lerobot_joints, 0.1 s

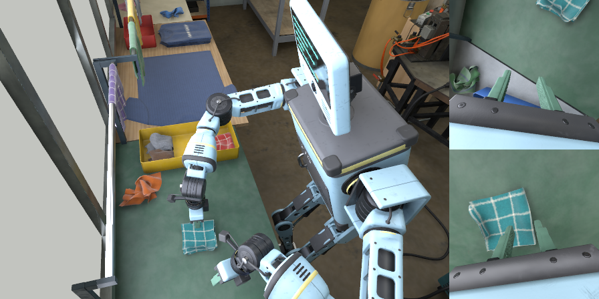R joints 109 5 -107 72 92 -71 73, 527 11 55, 1 2 -100, -9 -100 -2, 38. L joints 108 64 -90 123 69 -73 -15, 486 277 164, 38 -8 -92, -90 -25 -35, 49. Torso joints 445. Base. Camera 564 574 1086, -16 -64 -75, -97 22 2
{"right_j1.pos": 109.0, "right_j2.pos": 4.9, "right_j3.pos": -107.0, "right_j4.pos": 72.3, "right_j5.pos": 92.1, "right_j6.pos": -71.4, "right_j7.pos": 72.8, "right_grip.pos": 34, "left_j1.pos": 107.8, "left_j2.pos": 64.4, "left_j3.pos": -89.7, "left_j4.pos": 122.8, "left_j5.pos": 69.5, "left_j6.pos": -72.8, "left_j7.pos": -14.9, "left_grip.pos": 44, "t1.pos": 444.9, "forward.pos": 0.0, "left.pos": 0.0, "turn_left.pos": 0.0}

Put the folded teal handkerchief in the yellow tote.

{"right_j1.pos": 107.0, "right_j2.pos": 4.8, "right_j3.pos": -107.4, "right_j4.pos": 71.4, "right_j5.pos": 90.7, "right_j6.pos": -69.8, "right_j7.pos": 72.7, "right_grip.pos": 34, "left_j1.pos": 107.8, "left_j2.pos": 64.4, "left_j3.pos": -89.7, "left_j4.pos": 122.8, "left_j5.pos": 69.5, "left_j6.pos": -72.8, "left_j7.pos": -14.9, "left_grip.pos": 44, "t1.pos": 444.9, "forward.pos": 0.2, "left.pos": 0.1, "turn_left.pos": 0.0}
